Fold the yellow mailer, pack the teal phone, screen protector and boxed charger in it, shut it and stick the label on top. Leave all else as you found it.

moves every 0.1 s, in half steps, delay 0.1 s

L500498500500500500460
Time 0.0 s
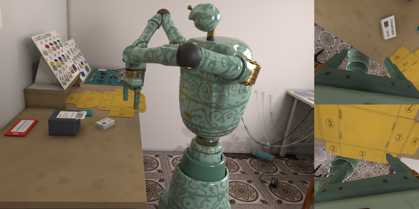C520 R481606633499600500453500588110e513506681 L481602528500600500453500588110e533535479

L504496472500500500460
R502498500 L507492428500500500460
L509488402500500500460
L510488396500500500460
L510488396500500500462
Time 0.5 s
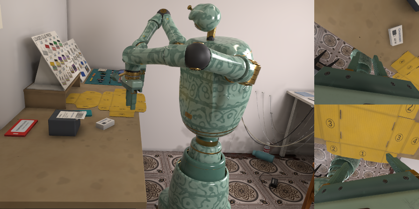C520 R481606633499600500453500588110e514506681 L482600512500600500453499588026e538534471

L510486396
L510486396
L510488396
L510488400
L509488404498498498500
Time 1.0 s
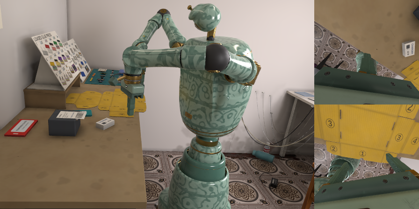C520 R481606633499600500453500588110e514506681 L484596483499600501453499588000e551532459

L507490430
L504496470
hold
L500498502
hold
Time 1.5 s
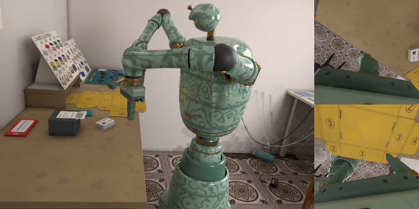C520 R481606633499600500453500588110e514506681 L485595472500600500452500588000e555532455

R500500500
R496500500498502500500
R490502499494508500500e503518516
R484504497490512501500e504534526
R476506494486514501500e504544532
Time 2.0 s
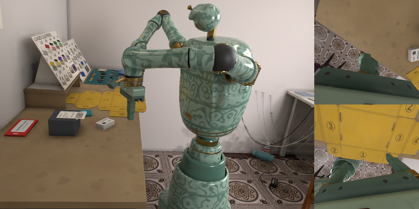C520 R479606633499600497456503590110e514508682 L485595471500600500452500588000e555531456

R473510490482516499500e499556534
R469514484480518496500e495570536
R466518477478520494500e489582533
R462522467477518492500e480592527
R461526455475516490500e471598516
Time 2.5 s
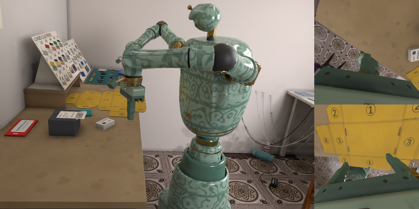C520 R471610629501598478473521594110e513525691 L485595472500600500452500588000e555531456

R460526441475512488500e458602501
R462524425477506484500e443600486
R465520411479500484500
R468514399483496485500e424578448
R470504389489490487500e417564429
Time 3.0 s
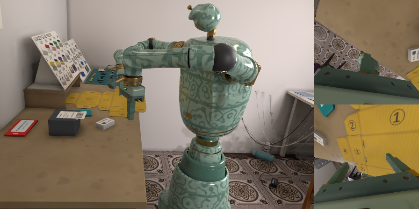C520 R460617608513589457483544588110e499553689 L485595472500600500452500588000e555531456

R473492384495484492500e412540413
R477486386502482494500e413514401
R480478392508480499500e418490391
R481470402514478503500e430472390
R480462414517480507500e444452393
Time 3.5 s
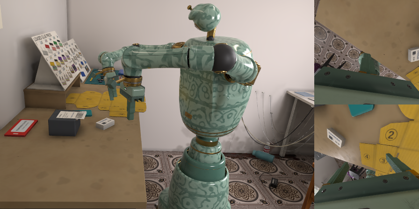C520 R453614577526589462472544585110e476561665 L485595472500600500452500588000e555531456

R480454424521482514500e458438396
R479448436523486518500e471430404
R476446448523490520500e485428413
R475446460521492520500e494428419
R478446468519494519500e503434434
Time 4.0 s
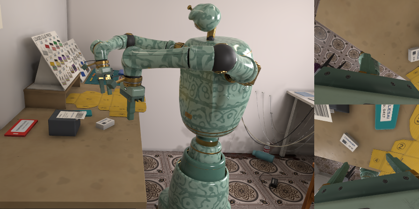C520 R446601559517597485456521587110e465544636 L485595471500600500452500588000e555531456

R480448474517498519500e508442444
R481454481515500519500e511446455
R487462489511500515500
R492474493507500509500
R496486496504500504500
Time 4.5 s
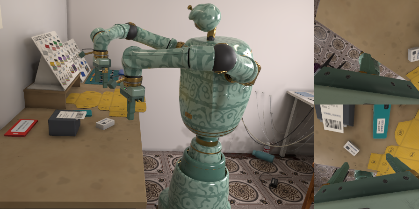C520 R441588554501600499452501588110e467529622 L485595472500600500452500588000e555531456

hold
hold
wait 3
R502498502
hold
hold
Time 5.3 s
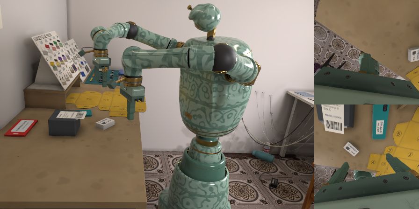C520 R441588553500600500452500588110e467527620 L485595472500600500452500588000e555531456

hold
R500508500e498506500 L500508500e500510496
R500524500e494522502 L500524500e499528492
R500540500e488536503 L500540500e495538490
R498544500e488538503 L498544500e495538490
R502542500e488540503 L500542500e495540488
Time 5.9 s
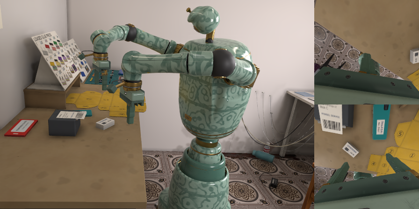C520 R441593553500600500452500588110e466532621 L485600471500600500452500588000e555536454

R502530500e487538507 L502532500e499538486
R504514502e491528507 L504514500e501526488
R504498502
hold
L502496502
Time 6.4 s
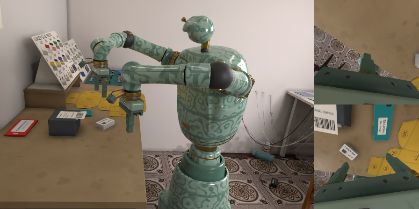C520 R441600553500600500452500588110e463540622 L485608471500600500452500588000e554545451

R502504500500500500500
hold
B499498498
B498491490
B495481480
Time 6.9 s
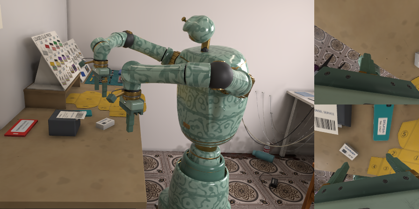C520 R441600554500600500453500588110e464540623 L485607472500600500452500588000e554544452

B491472470
B489464462
B487458455
B485453450
B484451448
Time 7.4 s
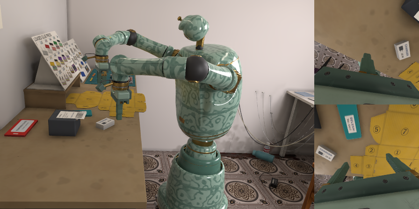C520 R436600589500600500464500593110e467540655 L469607502500600500464500593000e535544474

B484450447
B484452448
B486455452
B488460458
B490467465
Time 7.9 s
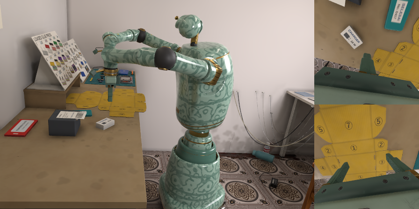C520 R437600647500600500483500599110e481540705 L453607556500600500483500598000e512544514

B492476474
B496486484
B499495494
hold
hold
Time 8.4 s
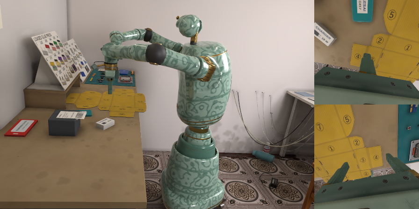C520 R441600672500600500492500600110e489540726 L449607579500600500491500600000e504544533

hold
hold
hold
hold
R502498500
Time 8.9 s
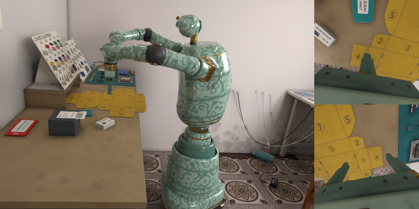C520 R441600671500600500491500600110e489540725 L449607579500600500491500600000e504544532

hold
hold
R490534501500500500460 L486534501
R480568504500500500460 L474564504500502500500
R473582506500502500460 L480548504
R475578506500502500460 L492518501
